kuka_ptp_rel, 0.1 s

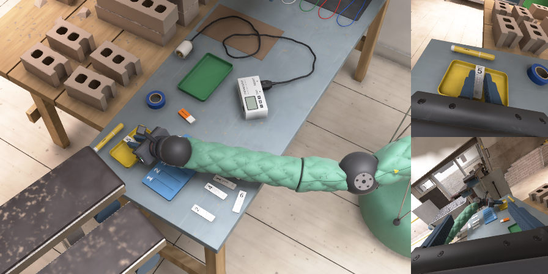R joints -7 82 20 133 61 -21 -132, 671 -386 317, 86 51 -7, 47 -83 -30, 110. L joints 69 -5 -41 37 -111 50 -39, 1130 -205 40, 45 -71 -54, -84 -54 0, 19. Torso joints 548. Camera 1200 737 1424, -17 -53 -83, -94 34 -3

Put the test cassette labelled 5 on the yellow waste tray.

R: PTP_REL {A1 -0.11, A2 0.00, A3 0.06, A4 -0.07, A5 0.15, A6 0.07, A7 -0.19}
L: PTP_REL {A1 -0.13, A2 -0.13, A3 0.01, A4 -0.37, A5 0.12, A6 -0.26, A7 -0.39}
L: GRIP(0.0)
